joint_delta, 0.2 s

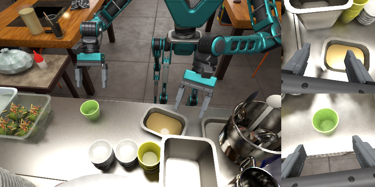R joints 7 49 4 111 -134 75 12, 493 -396 102, 63 2 -78, 4 -100 0, 94. L joints 61 10 -62 82 -148 75 40, 600 -25 125, 60 -22 -77, -34 -94 0, 70. Torso joints 186. Camera 934 -116 591, -64 -12 -76, -13 99 -5

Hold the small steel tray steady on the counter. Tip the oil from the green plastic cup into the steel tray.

R464508545543518525506500 L500500500500500500500500
